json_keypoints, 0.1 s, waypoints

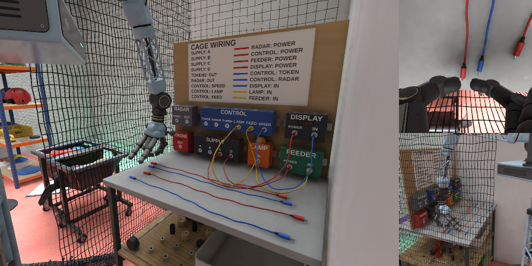R 409 536 50, -14 7 -99, -79 -62 7, 15, tips 0 -20 158, 30 125 157, 0 18 160, -30 125 157. Base. Camera 228 -478 390, 38 90 -22, 92 -39 0
{"arm": {"points": [425.0, 528.3, 168.3, 422.2, 546.8, 48.5, 395.0, 525.5, 50.9], "thumb": [0.0, -19.9, 157.8], "index": [30.3, 124.9, 156.9], "middle": [0.0, 17.9, 159.8], "ring": [-30.3, 125.1, 156.7]}, "base": [0.0, 0.0, 0.000]}

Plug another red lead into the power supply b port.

{"arm": {"points": [427.5, 525.5, 160.3, 424.2, 545.4, 40.7, 397.2, 521.5, 42.9], "thumb": [0.0, -20.8, 157.7], "index": [30.3, 125.4, 156.4], "middle": [0.0, 18.7, 159.7], "ring": [-30.3, 125.2, 156.6]}}
